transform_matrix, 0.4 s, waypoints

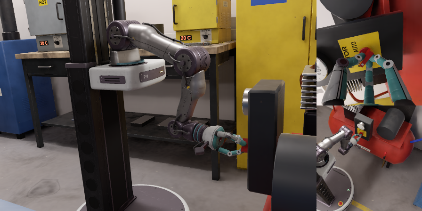R 502 -93 655, 97 -21 -10, 6 65 -75, 3, tips 0 -16 123, 5 3 123, -2 1 123. Camera 687 -908 998, -48 84 -25, 88 47 -7
matrix: -0.219 0.062 0.974 0.502 -0.729 0.653 -0.205 -0.093 -0.648 -0.755 -0.097 0.655; gripper: 0.003; thumb: 0.000 -0.016 0.123; index: 0.005 0.003 0.123; middle: -0.002 0.001 0.123

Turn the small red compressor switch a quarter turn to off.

matrix: -0.223 0.043 0.974 0.502 -0.784 0.586 -0.205 -0.093 -0.579 -0.809 -0.097 0.656; gripper: 0.009; thumb: 0.000 -0.003 0.116; index: -0.012 -0.007 0.110; middle: 0.015 -0.009 0.108
